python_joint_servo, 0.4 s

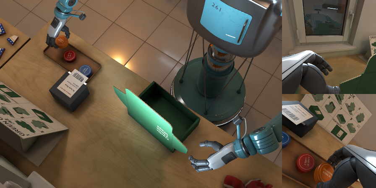R joints 34 57 -17 68 57 -58 0, 528 -564 70, -3 0 -100, 98 -17 -3, 50, tips 15 13 124, 21 78 125, 4 78 126. L joints 60 35 -30 73 73 -63 31, 645 208 241, 2 -71 -71, -100 -3 0, 44, tips 15 -18 124, 21 -77 126, 4 -76 125. Torso joints 364. Base. Camera 992 265 1382, -32 -27 -91, -60 80 -2
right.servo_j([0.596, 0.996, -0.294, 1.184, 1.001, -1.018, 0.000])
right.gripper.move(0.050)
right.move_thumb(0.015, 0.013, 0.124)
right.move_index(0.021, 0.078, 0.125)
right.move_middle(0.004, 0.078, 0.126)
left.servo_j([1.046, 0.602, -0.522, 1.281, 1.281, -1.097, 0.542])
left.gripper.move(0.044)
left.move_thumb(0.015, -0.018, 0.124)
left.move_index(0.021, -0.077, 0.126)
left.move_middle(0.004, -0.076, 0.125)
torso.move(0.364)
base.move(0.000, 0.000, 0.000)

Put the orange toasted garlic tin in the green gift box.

right.servo_j([0.516, 1.009, -0.342, 1.594, 0.835, -1.149, 0.398])
right.gripper.move(0.035)
right.move_thumb(0.016, 0.030, 0.122)
right.move_index(0.021, 0.067, 0.124)
right.move_middle(0.004, 0.072, 0.124)
left.servo_j([1.046, 0.603, -0.521, 1.282, 1.281, -1.097, 0.542])
left.move_index(0.021, -0.076, 0.126)
